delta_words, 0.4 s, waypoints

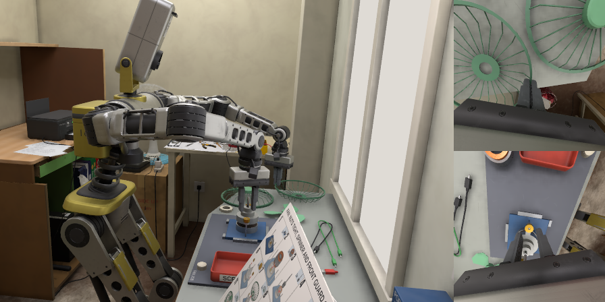R 83 460 1135, 0 100 0, -96 0 -28, 28. L 235 534 1598, 0 100 1, -88 -1 48, 2. Base. Camera 579, 1 25 97, 100 -4 0

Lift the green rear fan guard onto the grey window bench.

R right 0 L left 1 down 8 near 1 tipaway 0 close 2 B500500500
